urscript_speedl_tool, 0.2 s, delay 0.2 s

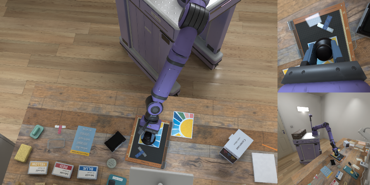R -17 1348 445, -17 84 -52, -95 0 32, 40. Camera 1417, -4 89 46, 100 5 0

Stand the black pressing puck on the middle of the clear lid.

speedl(in_tool([-0.007, -0.009, 0.010, 0.00, 0.00, 0.00]), a=5)
rq_move(174)
